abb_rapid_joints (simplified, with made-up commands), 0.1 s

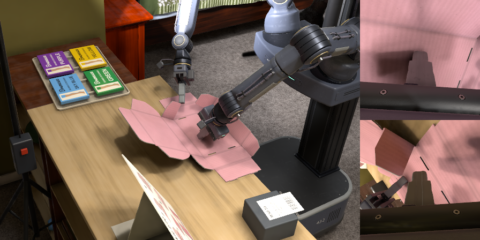R joints 40 68 33 97 18 10 -9, 541 -108 766, 37 68 -63, -49 -43 -76, 0. L joints 10 68 12 83 -4 22 2, 560 65 731, 15 -48 -87, 8 -87 49, 0. Torso joints 515. Base. Camera 1367 1221 1870, -42 -68 -61, -87 50 4
T_ROB_R: MoveAbsJ [39.6,67.9,32.9,97.2,18.3,10.3,-9.2], v10, fine, tool0;
T_ROB_R: g_MoveTo 0.0;
T_ROB_L: MoveAbsJ [10.3,68.3,11.8,82.9,-3.8,21.7,2.0], v10, fine, tool0;
T_ROB_L: g_MoveTo 0.0;
Set_torso [515.0];
Set_base [0.0,0.0,0.0];

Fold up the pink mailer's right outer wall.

T_ROB_R: MoveAbsJ [56.1,74.7,43.5,111.1,11.4,-5.6,-20.0], v800, fine, tool0;
T_ROB_R: g_MoveTo 0.2;
T_ROB_L: MoveAbsJ [10.2,68.8,11.6,82.9,-3.9,21.5,2.0], v40, fine, tool0;
T_ROB_L: g_MoveTo 0.4;
